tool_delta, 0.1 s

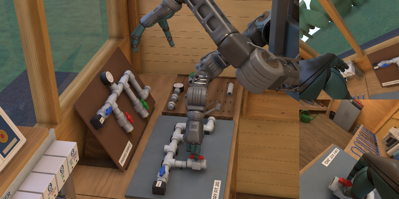R 128 1028 1446, 0 100 0, -23 0 -97, 7, tips 15 32 124, 15 63 125, 7 45 63, -10 43 55. L -15 554 1399, 0 100 0, 100 0 10, 96, tips 15 12 123, 21 -106 124, 4 -106 125, -13 -107 122. Base. Camera 1107, -2 47 88, 100 5 0

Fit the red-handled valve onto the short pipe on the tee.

R498495508500500500493t502515496i503486495m500500500r500500500 L500500500 B500500500
